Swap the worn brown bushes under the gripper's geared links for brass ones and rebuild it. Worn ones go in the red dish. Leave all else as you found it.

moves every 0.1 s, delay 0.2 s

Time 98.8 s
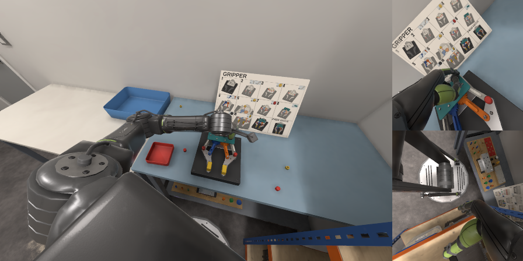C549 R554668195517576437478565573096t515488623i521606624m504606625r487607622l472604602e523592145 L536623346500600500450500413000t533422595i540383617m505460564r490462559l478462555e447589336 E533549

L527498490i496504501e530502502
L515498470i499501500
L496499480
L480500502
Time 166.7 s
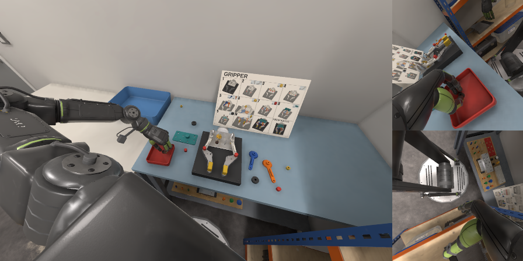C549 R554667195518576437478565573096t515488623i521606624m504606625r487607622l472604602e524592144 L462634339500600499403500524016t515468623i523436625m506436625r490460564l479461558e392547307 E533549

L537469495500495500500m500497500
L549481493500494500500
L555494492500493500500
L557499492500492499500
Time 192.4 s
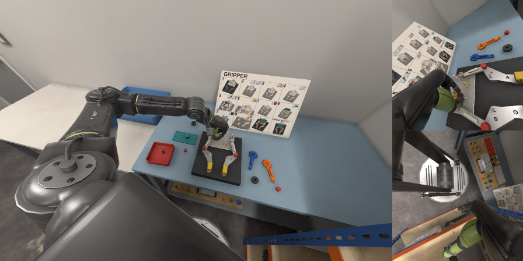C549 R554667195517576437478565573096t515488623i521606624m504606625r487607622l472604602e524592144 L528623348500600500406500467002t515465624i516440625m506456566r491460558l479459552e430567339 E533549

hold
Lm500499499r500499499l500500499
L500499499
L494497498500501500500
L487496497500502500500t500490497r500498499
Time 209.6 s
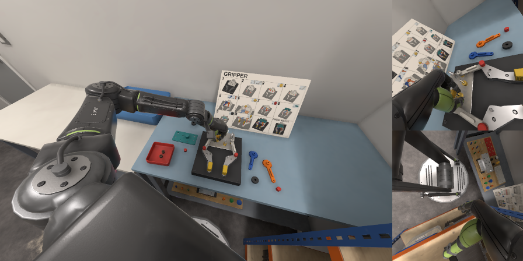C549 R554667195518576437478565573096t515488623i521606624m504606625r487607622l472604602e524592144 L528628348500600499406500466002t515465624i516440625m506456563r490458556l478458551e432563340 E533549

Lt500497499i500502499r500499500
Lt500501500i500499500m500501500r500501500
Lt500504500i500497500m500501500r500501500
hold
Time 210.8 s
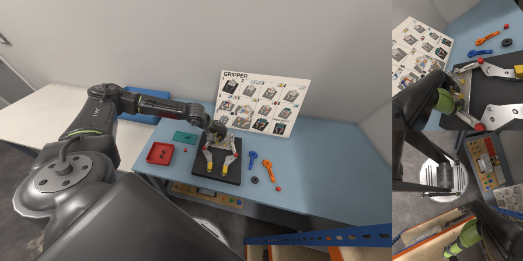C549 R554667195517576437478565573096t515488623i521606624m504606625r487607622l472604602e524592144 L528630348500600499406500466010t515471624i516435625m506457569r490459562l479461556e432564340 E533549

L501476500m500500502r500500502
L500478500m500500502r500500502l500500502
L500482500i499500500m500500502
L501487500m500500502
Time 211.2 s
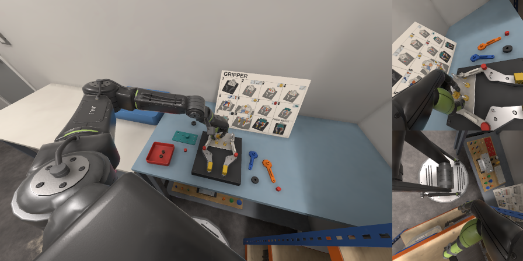C549 R554667195517576437478565573096t515488623i521606624m504606625r487607622l472604602e524592144 L528621348500600499406500467010t515471624i516435625m506457571r490459565l478461559e431561340 E533549

L501493500
Lm500499502
hold
hold
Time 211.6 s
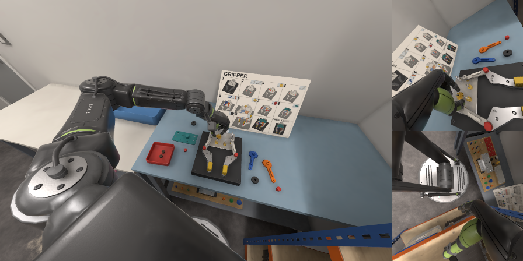C549 R554667195518576437478565573096t515488623i521606624m504606625r487607622l472604602e524592144 L528616348500600499406500466010t515471624i515435625m507457573r490459566l478461560e431559340 E533549

Lt500502501i500498501
Lt500510502i500488502m499499511
Lt500524502i504475502m498489532
Lt500533499i507467499m497463546
Lt500530497i506474497m500443536
Li505486497m502456516
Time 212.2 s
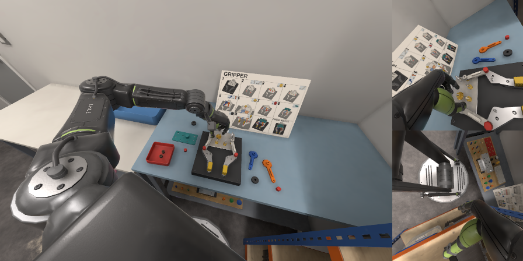C549 R554667195517576437478565573096t515488623i521606624m504606625r487607622l472604602e524592144 L528616348500600499406500466030t515483626i516421628m506455590r490459566l478461560e430559340 E533549

Lm503473501
Lm501489499
hold
hold
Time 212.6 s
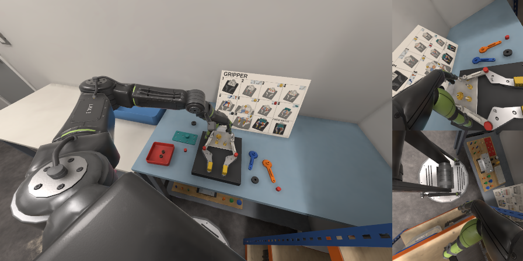C549 R554667195517576437478565573096t515488623i521606624m504606625r487607622l472604602e524592144 L528617348500600499406500467096t515512623i523395625m506399626r490459566l478461560e430559340 E533549

hold
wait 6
L508499498501501500500t500488501i500508500m500508500e507497503
L516499496t500483501i500512500m500512500
L526499494500501500500t500485501i500512500m500512500
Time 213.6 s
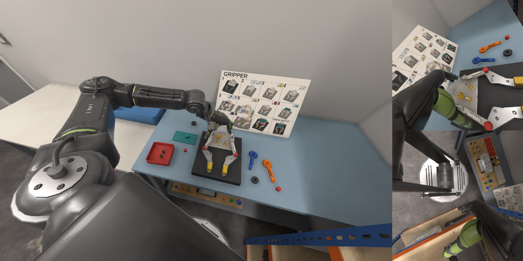C549 R554667195518576437478565573096t515488623i521606624m504606625r487607622l472604602e524592144 L528617348500600499406500467096t515512623i523396625m506394625r490459566l478461560e431559340 E533549

L534500492500502500500t500487500i500512500m500512500
L544500488500503500500t500486500i500513500m500512500
L551500486500503500500t500487500i500512500m500512500
L554499485500503500500t500489500i500512500m500512500e554500506
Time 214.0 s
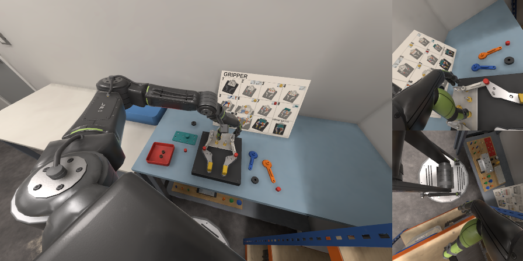C549 R554668195518576437478565573096t515488623i521606624m504606625r487607622l472604602e524592144 L543617344500600500405500470059t515489624i523416625m506413625r490459566l478461560e446561344 E533549

L552500486500503500500t500491500i500512500m500512500
L547507487500503499500t500491500i500511500m500512500
L540515489500502499500t500498500i500505500m500510500
L527523493t500497500i500503500m500505500
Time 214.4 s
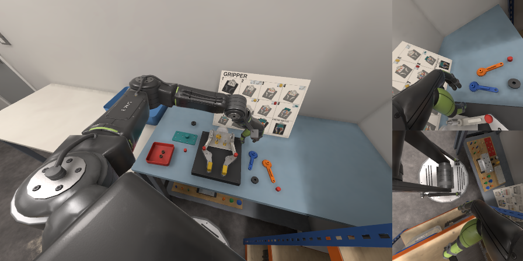C549 R554667195517576437478565573096t515488623i521606624m504606625r487607622l472604602e523592144 L563617339499600499403499474034t515477624i523430625m506427625r490459566l478461560e463561346 E533549

L513527497t500499500m500500499
L504525499t501494498i500504499m500501499r500500499l501500499
L501519499501501499500t500498500i500501500m500501500r500501500l501500500
L500511500t500496499i500502500m500503500r500500499l500500499
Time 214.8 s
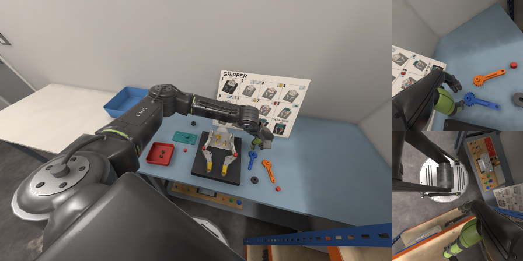C549 R554667195517576437478565573096t515488623i521606624m504606625r487607622l472604602e523592144 L573628337499600499403499475025t515473624i523434625m506433625r490459566l478461560e476567343 E533549

L500505500500500500500t500493498i500503499m500505499r500500497l500500497
Lt500499500i500501500m500500501r500500501l500499500
Lt500504502i500498501m500498501l500500501
Lt500505502
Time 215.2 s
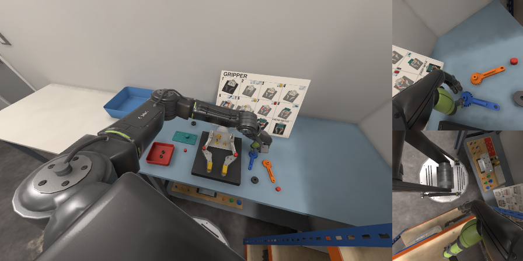C549 R554667195517576437478565573096t515488623i521606624m504606625r487607622l472604602e523592144 L574632336500600500403500476014t515467623i523438624m506437624r490460564l479461558e477571342 E533549

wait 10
L499500500
hold
hold
hold
L499503500500499500500
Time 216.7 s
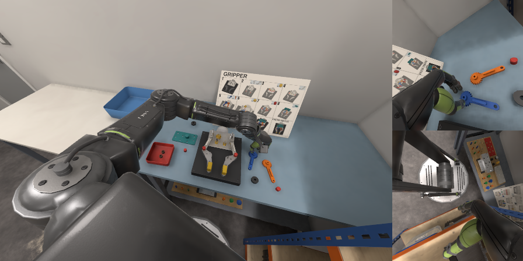C549 R554667195517576437478565573096t515488623i521606624m504606625r487607622l472604602e523592144 L573633336500600500403500476022t515472625i523435626m506434625r490460566l478461559e476571342 E533549

L499507500500498500500
L499510500500498500500e501503499
L499511500500497500500
L499508500
L499505499t500494500i500506500m500505500
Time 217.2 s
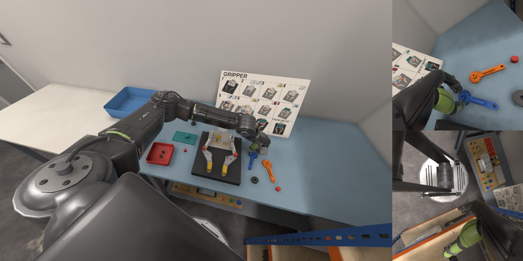C549 R554667195517576437478565573096t515488623i521606624m504606625r487607622l472604602e523592144 L573636337500600500404500473022t515472625i523435626m506434625r490460566l478461559e477572342 E533549

L500502500500499499500
Lt500494500i500507500m500505500
L500499500500500500500t500495500i500506500m500505500
Lt500499500m500505500
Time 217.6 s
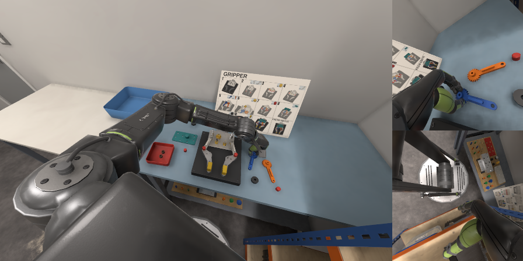C549 R554667195517576437478565573096t515488623i521606624m504606625r487607622l472604602e523592144 L573638336500600500404500471013t515467625i523440626m506438625r490460566l478461559e477574342 E533549

Lt500498499i500503499m500501499
Lt500491497i499504498m500502498r500500499
Lt501485495i499506497m500504497r500500497l501499498
Lt502483494i498508497m500506497
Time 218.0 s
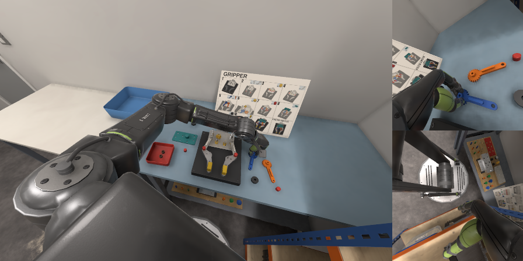C549 R554667195517576437478565573096t515488623i521606624m504606625r487607622l472604602e523592144 L573638337500600500404500471009t515466625i524444626m506442625r490460566l478461559e477574342 E533549

L499497500t502485495r500500497l501499497
L499494500r500500497
L500490500r500500497l500500498
L500489500r500500497l500500498
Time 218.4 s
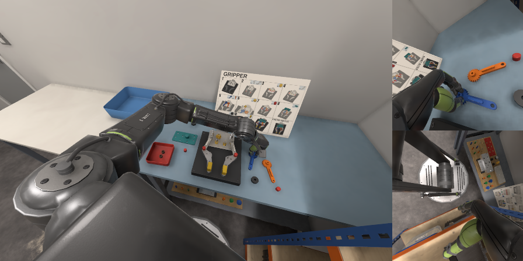C549 R554667195517576437478565573096t515488623i521606624m504606625r487607622l472604602e523592144 L573638336500600500404500471006t515464624i524443626m506442625r490460563l479460557e476574342 E533549

L500492500
Lr500499497l500499498
hold
L499499500l500499498
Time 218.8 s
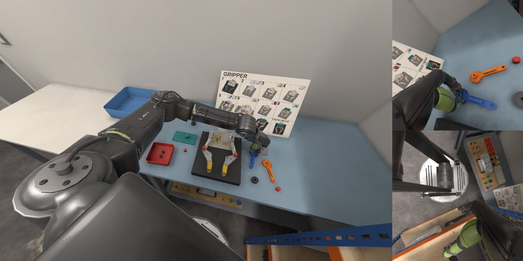C549 R554667195517576437478565573096t515488623i521606624m504606625r487607622l472604602e523592144 L573635337500600500404500471006t515464624i524443626m506442625r490460559l479460554e476572342 E533549

L499498500r500499498l500499498
L500492500
L500485500
L499476500r499498499
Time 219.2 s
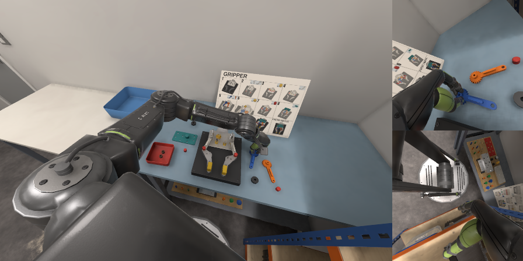C549 R554667195517576437478565573096t515488623i521606624m504606625r487607622l472604602e523592144 L573634336500600500404500471006t515464624i524443626m506442625r490459557l478459552e476572342 E533549

L497469500
L489462503e490477506
L478463505500501500500e478476507
L464475509500502500500e464484506
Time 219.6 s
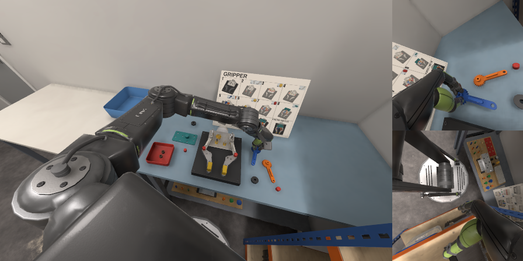C549 R554667195517576437478565573096t515488623i521606624m504606625r487607622l472604602e523592144 L572625337500600500404500471006t515464624i524443626m506442625r490457555l478458551e475567343 E533549

L453489512e454493503
L448497514500502501500e447495500
L450499513
L453500512499502500500
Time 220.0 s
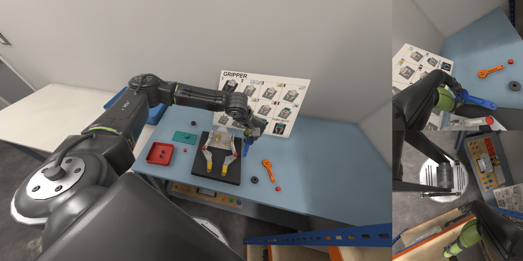C549 R554667195517576437478565573096t515488623i521606624m504606625r487607622l472604602e523592144 L555614341501600500404501473006t515464624i524443626m506442625r490457555l478458551e454559346 E533549

L457499511499502500500
L463502509500502501500
L471505508
L481509505
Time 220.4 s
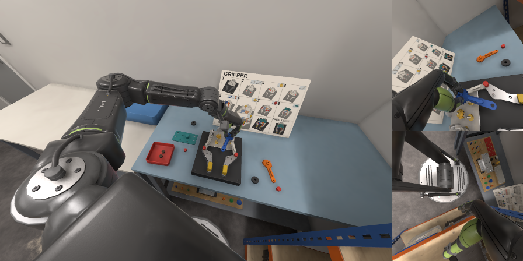C549 R554667195517576437478565573096t515488623i521606624m504606625r487607622l472604602e524592144 L537613345501600500403501476006t515464624i524443626m506442625r490457555l478458551e439558343 E533549

L490511503
L496509501
L499505501
L501501500
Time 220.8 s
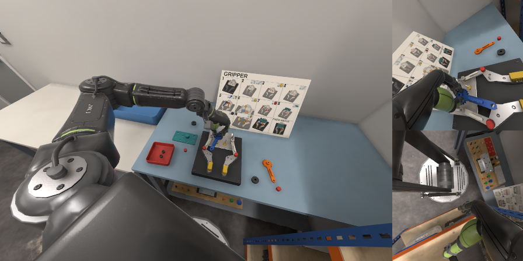C549 R554667195518576437478565573096t515488623i521606624m504606625r487607622l472604602e524592144 L528617348500600500403500477006t515464624i524443626m506442625r490457555l478458551e430560340 E533549

hold
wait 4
L502499500
hold
hold
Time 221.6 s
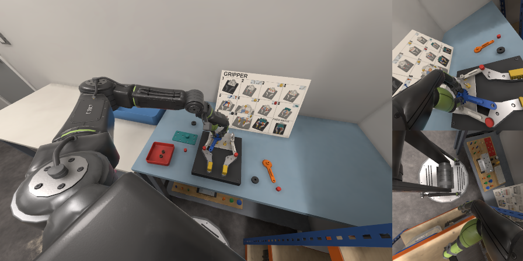C549 R554667195518576437478565573096t515488623i521606624m504606625r487607622l472604602e524592144 L528618348500600500403500477006t515464624i524443626m506442625r490457555l478458551e430560340 E533549

Lt503486496i498509497
hold
L501500499
L501502499
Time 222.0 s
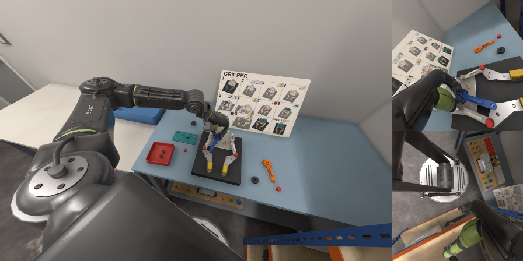C549 R554667195517576437478565573096t515488623i521606624m504606625r487607622l472604602e524592144 L528618348500600500403500477006t515464624i524443626m506442625r490457555l478458551e430560340 E533549

L501503499500501500500
L501503499
L501503499
L500503500
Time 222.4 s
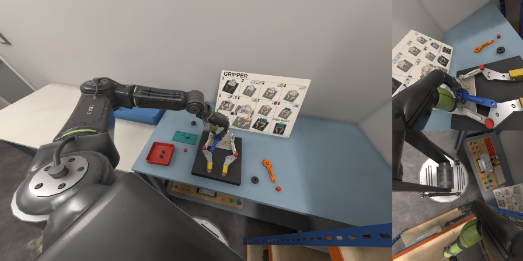C549 R554667195517576437478565573096t515488623i521606624m504606625r487607622l472604602e524592144 L528619348500600500403500477006t516464625i524443626m506442625r490457555l478458551e430560340 E533549

L500502500
L500502500
L500503500
hold
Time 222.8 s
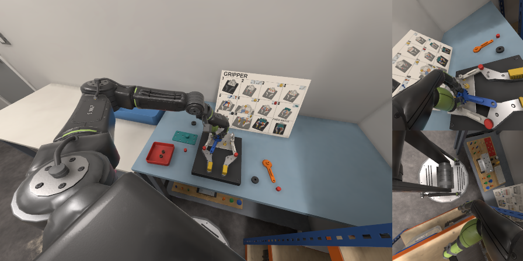C549 R554667195517576437478565573096t515488623i521606624m504606625r487607622l472604602e524592144 L528620348500600500403500477006t516464625i524443626m506442625r490457555l478458551e430561340 E533549

L500503500
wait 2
L500501500
L500500500t501485495m500505499
L500498501
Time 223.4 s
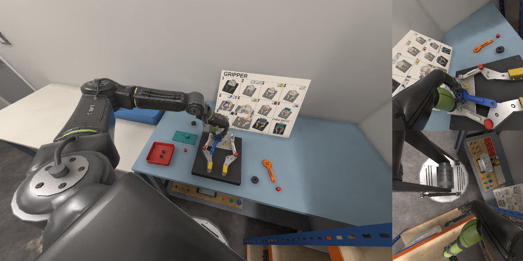C549 R554667195518576437478565573096t515488623i521606624m504606625r487607622l472604602e524592144 L528620348500600500403501477006t516464625i524443626m506442624r490457555l478458551e431561340 E533549

L500497500
L501498500
hold
hold
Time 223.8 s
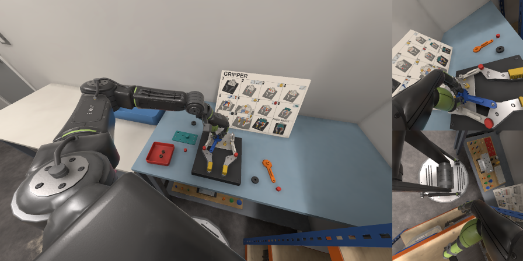C549 R554667195517576437478565573096t515488623i521606624m504606625r487607622l472604602e524592144 L528620348500600500403500477006t515464624i524443626m507441626r490457555l478458551e430560340 E533549

Lm499506497
hold
L501499500500501500500
hold
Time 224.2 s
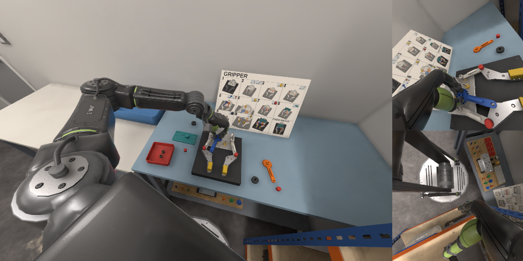C549 R554667195517576437478565573096t515488623i521606624m504606625r487607622l472604602e524592144 L528619348500600500403500477006t515464624i524443626m506442625r490457555l478458551e430560340 E533549

L501500501500501500500
L501502500e502497501
L500503500
L500501500
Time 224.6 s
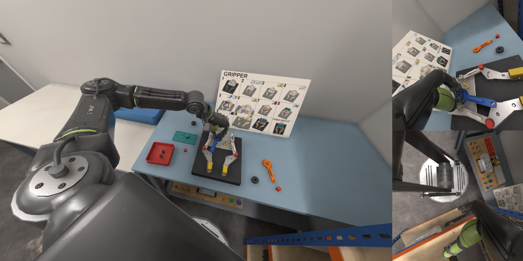C549 R554667195518576437478565573096t515488623i521606624m504606625r487607622l472604602e524592144 L528620348500600500402500479006t515464624i524443626m506442625r490457555l478458551e431560340 E533549

L501501500
L501502499
hold
hold
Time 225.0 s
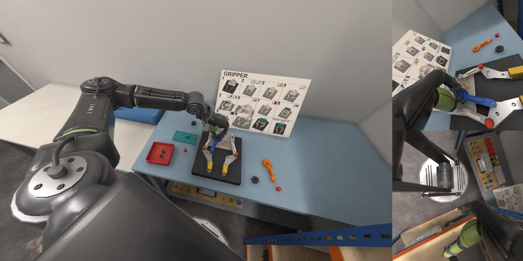C549 R554667195517576437478565573096t515488623i521606624m504606625r487607622l472604602e524592144 L528621348500600500402500479006t515464624i524443626m506442625r490457555l478458551e431560340 E533549

hold
L501499500500502500500
L501499500500503500500
L501501500
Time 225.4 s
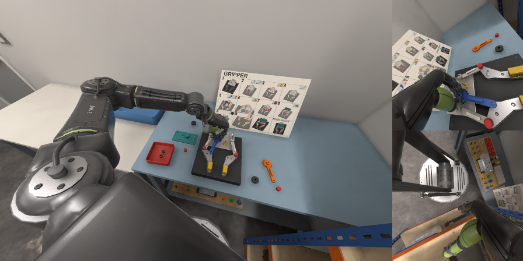C549 R554667195517576437478565573096t515488623i521606624m504606625r487607622l472604602e524592144 L528621348500600500402500479006t515464624i524443626m506442625r490457555l478458551e431560340 E533549

L501503500
L501504500
L501503500
hold
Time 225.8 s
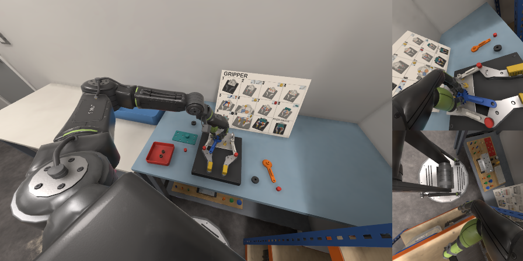C549 R554667195518576437478565573096t515488623i521606624m504606625r487607622l472604602e524592144 L528622348500600500402500481006t515464625i524443626m506442625r490457555l478458551e431560340 E533549

hold
Lt500486495m500505498
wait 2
L501501499
L501503499
L501504500
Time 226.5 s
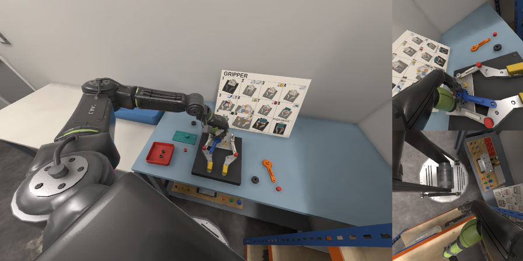C549 R554667195518576437478565573096t515488623i521606624m504606625r487607622l472604602e524592144 L528623348500600500402500481006t515464624i524444626m506442625r490457555l478458551e431560340 E533549

L501504500
L501504499
L501503499
hold
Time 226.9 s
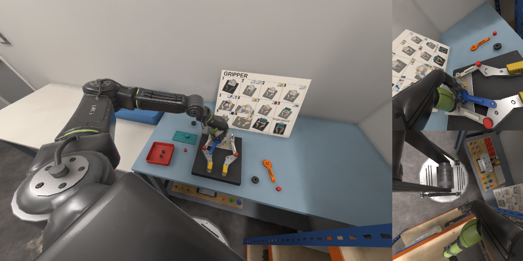C549 R554667195518576437478565573096t515488623i521606624m504606625r487607622l472604602e524592144 L528624348500600500402500481006t515464624i523444626m506442625r490457555l478458551e431561340 E533549

hold
hold
L501500500
L501502500
L501503499
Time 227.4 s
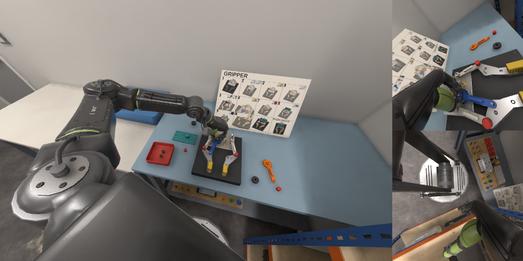C549 R554667195518576437478565573096t515488623i521606624m504606625r487607622l472604602e524592144 L528625348500600500402500481006t515464624i523444626m506442625r490457555l478458551e431562340 E533549

L501502499t501489497i499507498m500504499
Lt500496499i500502499m500501499
Lt500501500i500499500m500499500
Lt500503500i500496500m500497500
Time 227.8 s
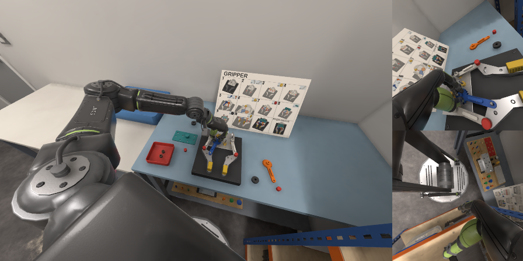C549 R554667195518576437478565573096t515488623i521606624m504606625r487607622l472604602e524592144 L528626348500600500402500481007t515465625i524444626m506442625r490457555l478458551e431562340 E533549

Lt500505500i500495500m500495500
Lt501507500i500491500m500492500r500502504l500502504
Lt501507500i500494500m500495500l500501503
Lt501506499m501499500r500502507l501502505
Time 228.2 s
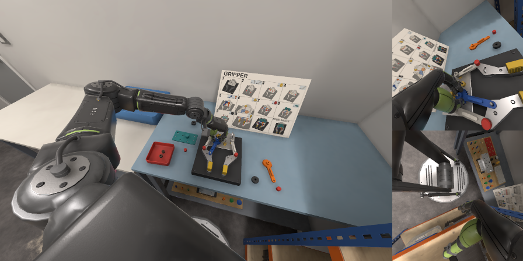C549 R554667195517576437478565573096t515488623i521606624m504606625r487607622l472604602e524592144 L528626348500600500402500481018t515469625i524438626m506436625r490457557l478459552e431562340 E533549

L500499500t500501500r500500504l501500503
L500493500t500499500r500500504l500500503
L502486500500499500500t500498500l500500502
L511483497500496500500r500500502
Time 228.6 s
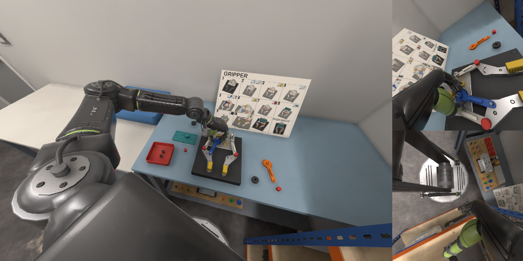C549 R554667195517576437478565573096t515488623i521606624m504606625r487607622l472604602e524592144 L528626347500600500402500481024t515474624i524435626m506435625r490459563l478460557e431562340 E533549

L522484492500491500500r500500502l501500501
L535489486500486500500l501500501
L544495482500481500500r500501501
L548499481500479500500l500501501e558509509
